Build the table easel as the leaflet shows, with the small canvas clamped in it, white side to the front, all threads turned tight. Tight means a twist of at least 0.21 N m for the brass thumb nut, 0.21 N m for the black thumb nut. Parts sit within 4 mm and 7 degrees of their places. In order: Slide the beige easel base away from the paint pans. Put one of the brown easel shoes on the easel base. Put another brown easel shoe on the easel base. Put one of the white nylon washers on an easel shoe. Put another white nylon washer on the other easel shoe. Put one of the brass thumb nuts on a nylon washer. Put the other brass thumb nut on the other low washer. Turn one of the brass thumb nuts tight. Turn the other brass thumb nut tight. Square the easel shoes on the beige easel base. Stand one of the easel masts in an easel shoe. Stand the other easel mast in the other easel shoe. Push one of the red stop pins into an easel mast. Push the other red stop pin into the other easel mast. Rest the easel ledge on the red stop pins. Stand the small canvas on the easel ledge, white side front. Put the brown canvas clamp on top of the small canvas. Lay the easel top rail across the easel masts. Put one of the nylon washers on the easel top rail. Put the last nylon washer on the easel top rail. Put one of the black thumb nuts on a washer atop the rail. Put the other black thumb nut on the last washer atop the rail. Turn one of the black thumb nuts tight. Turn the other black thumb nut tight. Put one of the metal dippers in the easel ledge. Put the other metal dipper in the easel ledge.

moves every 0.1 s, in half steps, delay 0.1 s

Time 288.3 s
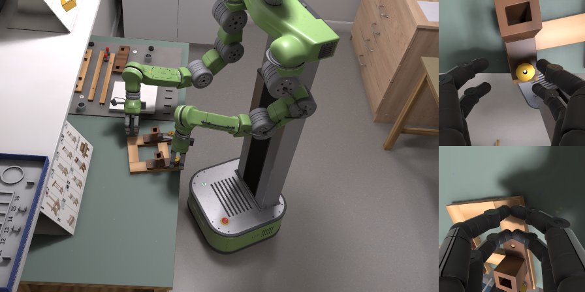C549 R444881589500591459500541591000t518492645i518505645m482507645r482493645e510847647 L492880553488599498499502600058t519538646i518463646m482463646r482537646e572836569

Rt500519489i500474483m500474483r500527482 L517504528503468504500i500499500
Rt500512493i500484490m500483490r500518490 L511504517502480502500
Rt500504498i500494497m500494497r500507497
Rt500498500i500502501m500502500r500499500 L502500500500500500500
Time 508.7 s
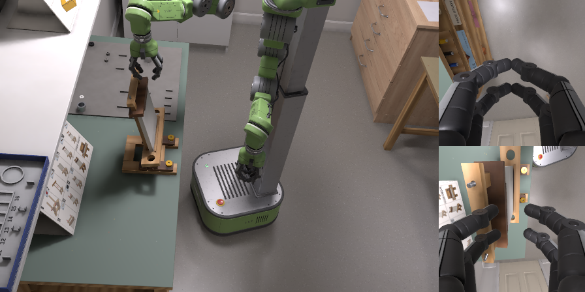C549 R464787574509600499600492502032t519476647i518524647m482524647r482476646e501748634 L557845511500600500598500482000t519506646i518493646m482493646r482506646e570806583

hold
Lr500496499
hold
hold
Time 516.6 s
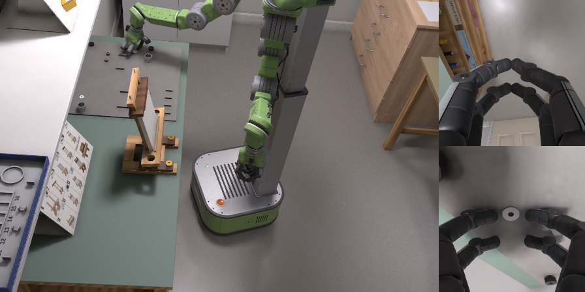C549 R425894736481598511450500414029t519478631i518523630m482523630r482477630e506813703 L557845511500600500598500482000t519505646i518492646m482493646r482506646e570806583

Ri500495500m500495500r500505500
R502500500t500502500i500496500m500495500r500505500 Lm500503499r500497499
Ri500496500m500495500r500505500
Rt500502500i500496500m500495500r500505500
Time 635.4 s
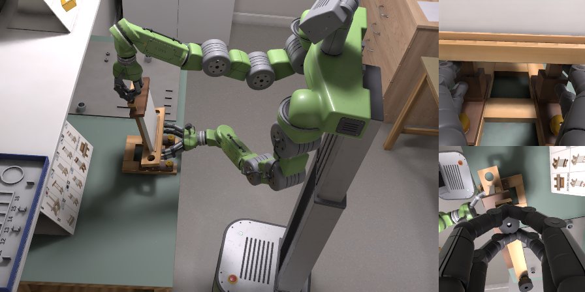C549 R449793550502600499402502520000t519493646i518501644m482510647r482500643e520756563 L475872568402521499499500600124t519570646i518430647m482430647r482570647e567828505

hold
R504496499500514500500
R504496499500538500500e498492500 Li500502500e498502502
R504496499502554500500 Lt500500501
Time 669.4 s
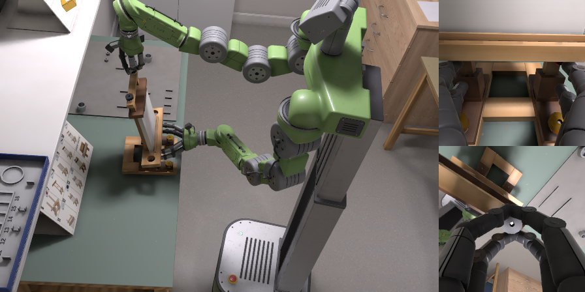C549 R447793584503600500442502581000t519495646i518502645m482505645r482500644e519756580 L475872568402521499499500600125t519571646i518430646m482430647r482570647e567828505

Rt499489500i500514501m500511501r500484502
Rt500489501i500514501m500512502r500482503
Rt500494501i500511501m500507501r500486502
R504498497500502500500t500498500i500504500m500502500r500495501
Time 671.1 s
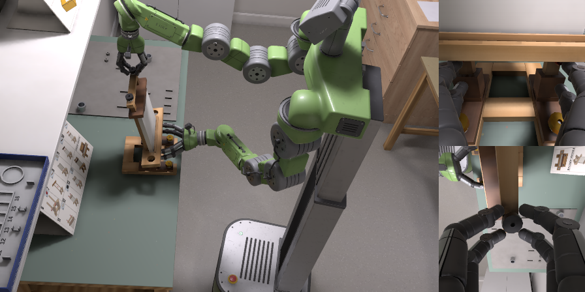C549 R448793584502600500401502487017t518483647i518517647m482517646r482483646e521753580 L475872568402521499499500600125t519571646i518430646m482430647r482570647e567828505

R504498499498386500500
R504500499498386500500e498496500
R504498497498386500500e496500499
R504498497498388500500e496502499
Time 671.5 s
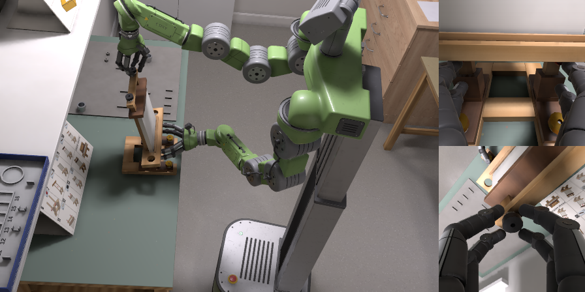C549 R448793584502600500442501419017t518483647i518517647m482517646r482483646e521752580 L475872568402521499499500600125t519571646i518430646m482430647r482570647e567829504

R504498497498388500500e496500499
R504498497498388500500e496502501
R504498497498386500500e496502501
R504498497498386500500e498500500
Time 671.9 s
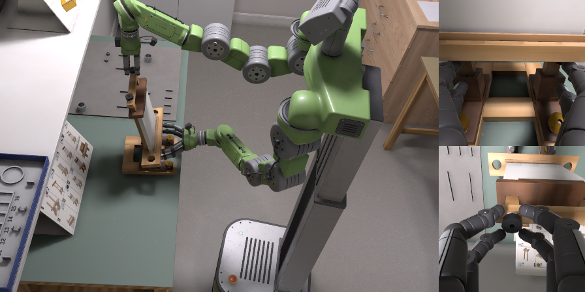C549 R448793584502600500520499402017t518483647i518517647m482517646r482483646e520752580 L475872568402521499499500600125t519571646i518430646m482430647r482570647e567829504

R504498499498388502500e498498500
R504498499498386502500e498498500
R504498499498386500500e496500501
R504500497498386500500e494502501
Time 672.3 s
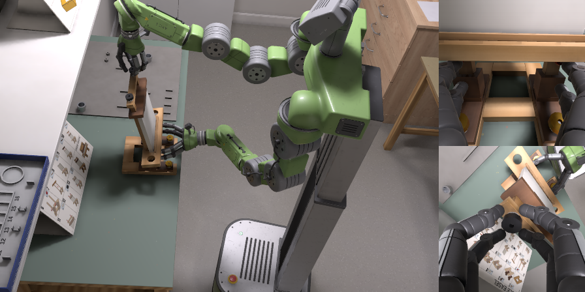C549 R448793584502600500585498448017t518483647i518517647m482517646r482483646e521752580 L475872568402521499499500600125t519571646i518430646m482430647r482570647e567829504

R502498498498386500500e496502501
R504498497498388500500e496502501
R504498497498388500500e496502501
R504498497498388500500e498500500
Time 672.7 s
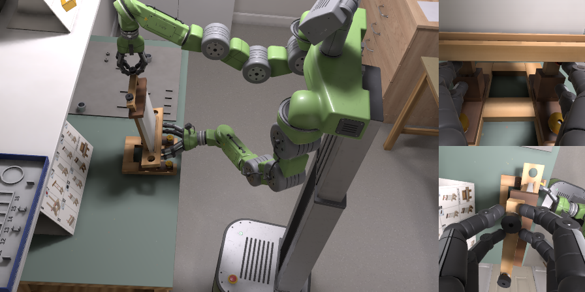C549 R448793584502600500596498527017t518483647i518517647m482517646r482483646e520752580 L475872568402521499499500600125t519571646i518430646m482430647r482570647e567829504

R504498499498386500500e498500500
R504498499498386500500e498500500
R504500499498388500500t500505500i500495500m500496500r500505500e498500500
R504498497498388500500e500498500
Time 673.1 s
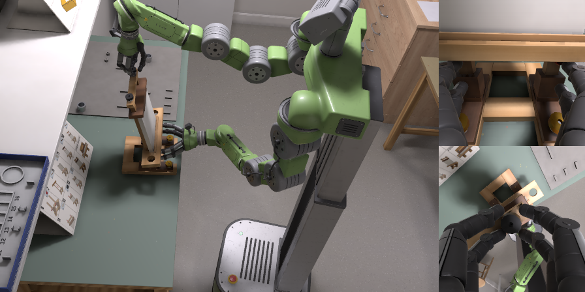C549 R448793584502600500545499589017t518484647i518517647m482517646r482483646e520752580 L475872568402521499499500600125t519571646i518430646m482430647r482570647e567829504

R504498497498410500500t500505500i500494500m500496500
R504498497498454500500t500505500i500494500m500496500r500505500
Rt500505500i500494500m500496500r500505500
Rt500505500i500494500m500496500r500505500
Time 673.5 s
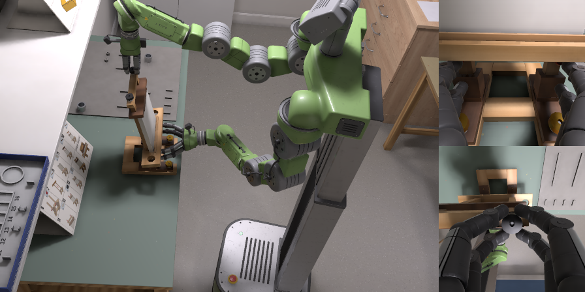C549 R448793584502600500496500600005t518490647i518510647m482512646r482489647e521751580 L475872568402521499499500600125t519571646i518430646m482430647r482570647e567829504

Rt500505500i500494500m500501500r500505500
R504498499500524502500t500503499i500496498m500497499r500503499
R504498499502568502500t500505497i500492495m500492496r500508496
R504500499502600500500t500508495i500487492m500486494r500512493
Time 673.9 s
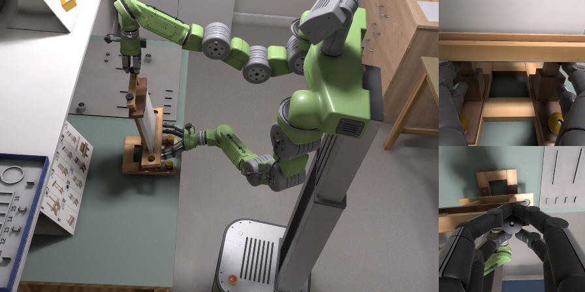C549 R448793584502600500509500600000t519493647i518507647m482511647r482492647e521752580 L475872568402521499499500600125t519571646i518430646m482430647r482570647e567829504

R502498498502610500500t500511495i500485493m500486494r500514494
R502496498502612500500i500488495m500488496r500511495e492508501
R504494497502612500500e496498501
R506496499502612500500r500510495e498496500
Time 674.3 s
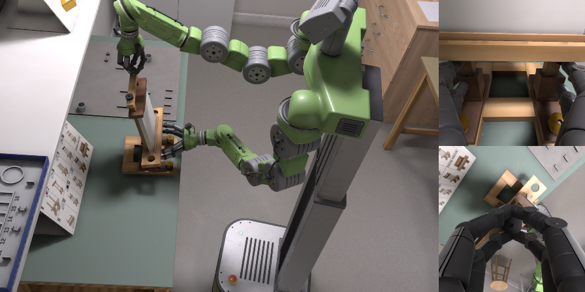C549 R447793584502600500578499563000t519496646i518503645m482506645r482497645e519755580 L475872568402521499499500600125t519571646i518430646m482430647r482570647e567828504

R504496497502612500500
R504496497502612500500e496504501
R504498497502612500500i500489495e498500500
R504498499502612500500t499506498i500494498m500494497r500505498e498498500
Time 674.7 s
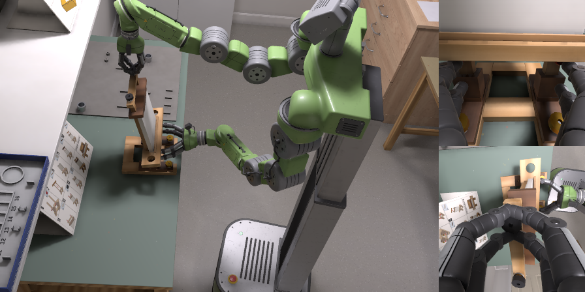C549 R448793584502600500599498487000t519495646i518502645m482505646r482498645e519756580 L475872568402521499499500600125t519571646i518430646m482430647r482570647e567828505

R504498497502612500500e496500501
R504498497502612500500t499507497e496500501
R504498499502612500500e498500502
R504498499502614502500t499508496i500494498m500493497e498502502
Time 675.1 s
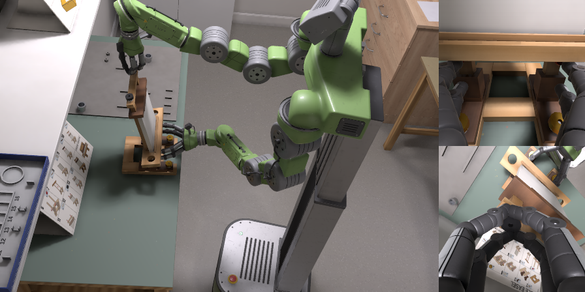C549 R448793584502600500559499419000t519494647i518501644m482505646r482498645e519756580 L475872568402521499499500600124t519571646i518430647m482430647r482570647e567828505

R502498500500612502500e498504502
R502498500500612502500t499509496i500493497r500506496e498504502
R504498499502612502500t499510496i500492497m500491496r500508496e498504502
R504498499502614502500i500490496m500490495r500509495e498504500
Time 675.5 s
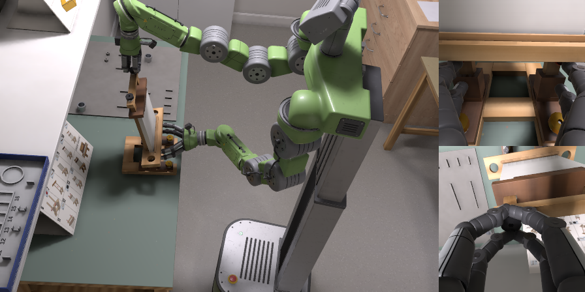C549 R448793584502600500482501402000t519494647i518502644m482505646r482498646e519755580 L475872568402521499499500600124t519571646i518430647m482430647r482570647e567828505

R502498500502614502500t499511495m500489494e498504502
R502498500502612502500r500509495e498504502
R504498499502612502500e500504502
R504498499502614502500i500489495m500490495r500509495e500504500
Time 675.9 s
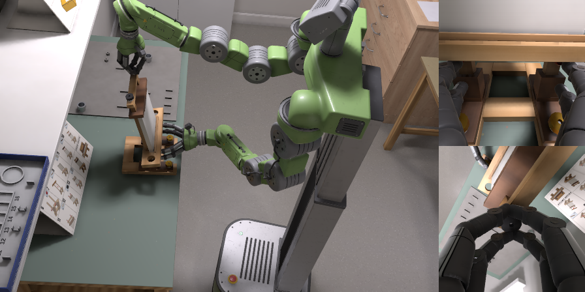C549 R447793584503600500416502446000t519494647i518502645m482504645r482498645e519755580 L475872568402521499499500600125t519571646i518430646m482430647r482570647e567828505

R504498497502614502500e498504500
R504498497502612502500e498504500
R504498497502612500500e498502500
R504498497502612500500
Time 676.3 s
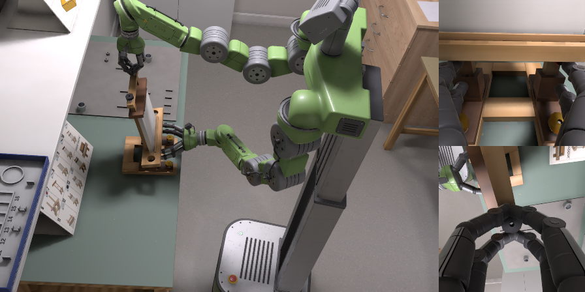C549 R448793584502600500403502525000t519494647i518502645m482505645r482499644e519756580 L475872568402521499499500600125t519571646i518430646m482430647r482570647e567828505

R504498497502612500500
R504498497502592502500t499508496i500491495m500491496r500505497
R504498497500554502500t499500498i500500498m500499498r500497500
R504498497500522502500t499491500i500510500m500508501r500487502
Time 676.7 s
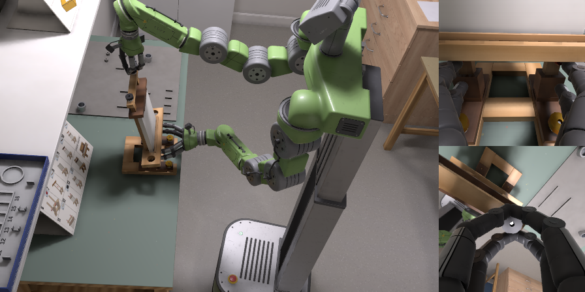C549 R448793584502600501443501582000t519495646i518502646m482505645r482500644e519756580 L475872568402521499499500600125t519571646i518430646m482430647r482570647e567828505

Rt499488500i500514501m500511502r500484503
Rt499488501i500515501m500512503r500482504
R504498499498500500500t500494500i500512501r500486503
Rt500499500i500505500m500503500r500495501
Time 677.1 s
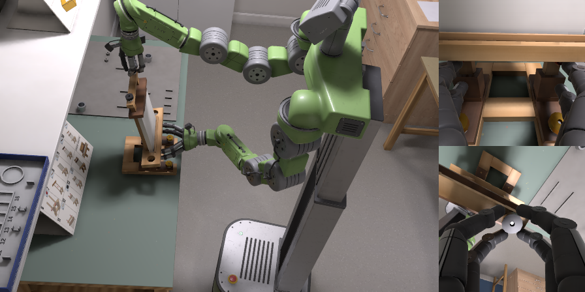C549 R447793584502600500447501585016t518483647i518515646m482516647r482484646e519757580 L475872568402521499499500600125t519571646i518430646m482430647r482570647e567828505

Ri500501500r500501500
R504498497500476500500i500498500m500499500
R504498497500432500500
R504498497498400500500
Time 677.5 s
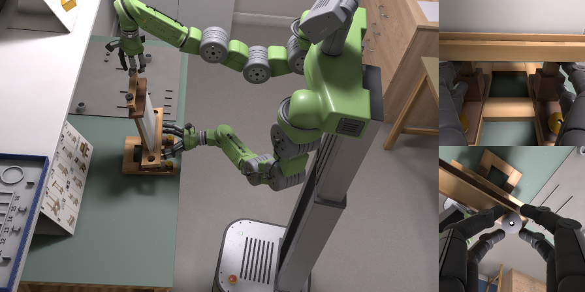C549 R448793584502600500437502577018t518483646i518518646m482517647r482483647e519756580 L475872568402521499499500600125t519571646i518430646m482430647r482570647e567828505

R504498497498388500500
R504498499498386500500
R504498499498386500500e500494500
R504498499498388500500e498504500
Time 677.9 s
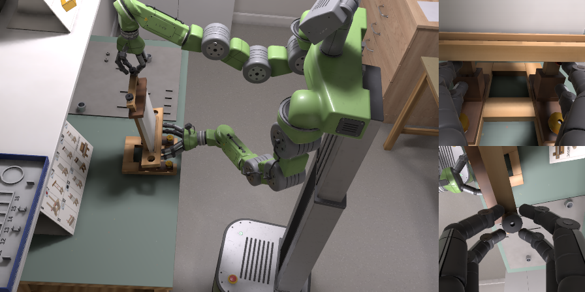C549 R448793584502600500400502507018t518483646i518517647m482516647r482483647e520752580 L475872568402521499499500600125t519571646i518430646m482430647r482570647e567828505

R504500497498388500500e496506501
R504498497498388500500
R504498497498386500500e498494500
R504498497498388500500e496500501
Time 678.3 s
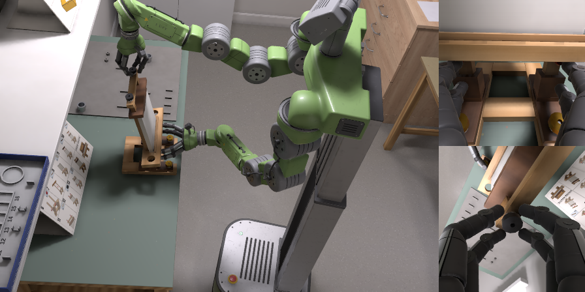C549 R448793584502600500426502432018t518483646i518517647m482516647r482483647e521752580 L475872568402521499499500600125t519571646i518430646m482430647r482570647e567829504

R504500499498386500500e494506501 Le497496505
R502498500498386500500e496504501
R504498499498386500500e496502501
R504500497498386500500e496502501
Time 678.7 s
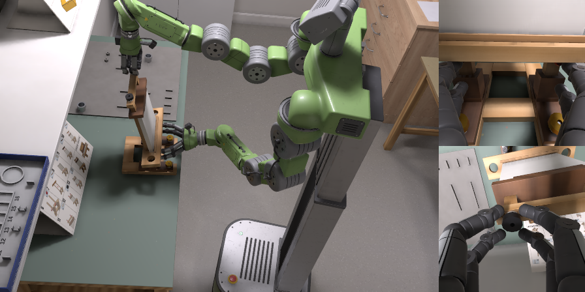C549 R447793584502600500500500400017t518483646i518517647m482516647r482483647e520753580 L475872568402521499499500600125t519571646i518430646m482430647r482570647e567828505

R504498497498386500500e496500501
R504498497498388500500e498498500
R504498497498388500500e498498500
R504498497498386500500e498500500
